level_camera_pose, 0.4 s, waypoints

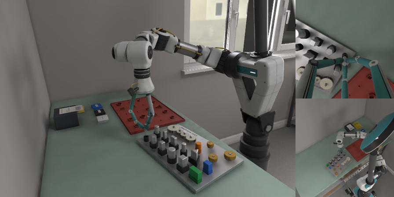R -29 376 711, 0 100 0, -54 0 84, 7, tips 0 -10 199, 8 5 199, -9 5 199. Base. Camera 1301, -2 34 94, 100 5 0
R493594428500600500446500584007t500500500i500500500m500500500 B500500500

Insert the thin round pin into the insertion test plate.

R493595428500600499446501584000t500508498i490495496m510494496
